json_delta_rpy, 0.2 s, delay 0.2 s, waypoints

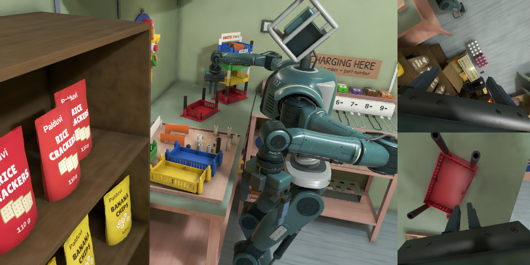R 452 -543 979, 5 -13 -99, -94 -34 0, 16. L 121 558 1045, 1 0 -100, -79 61 -1, 110. Base. Camera 156 1295 1580, 17 -89 -42, -97 -22 7

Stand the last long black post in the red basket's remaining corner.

{"right": {"position": {"x": 6.2, "y": 99.8, "z": -6.8}, "rotation": {"roll": 2.1, "pitch": 0.8, "yaw": 8.1}, "grip": 0.33}, "left": {"position": {"x": 0.0, "y": 0.2, "z": -0.6}, "rotation": {"roll": -0.3, "pitch": 0.1, "yaw": 0.0}}, "base": {"forward": 0.3, "left": 0.3, "turn_left": 0.0}}
